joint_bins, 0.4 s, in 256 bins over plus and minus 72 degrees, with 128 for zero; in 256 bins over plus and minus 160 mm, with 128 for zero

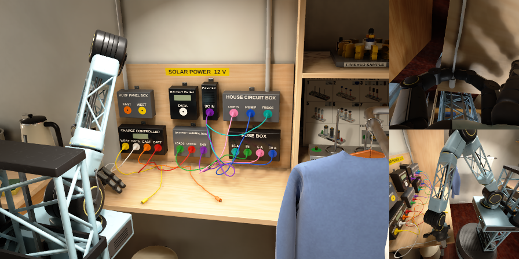R joints 1 34 40 126 -35 42 138, 463 248 4, -12 -10 -99, 30 -95 6, 0, tips 0 -15 158, 30 124 157, 0 9 160, -30 124 157. Torso joints 460. Base. Camera -755 -720 836, 87 34 -35, 35 -94 -5

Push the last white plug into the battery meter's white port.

128 127 129 128 129 129 128 0 128 137 123 128 120 134 128 116 118 128 120 134 128 128 128 128
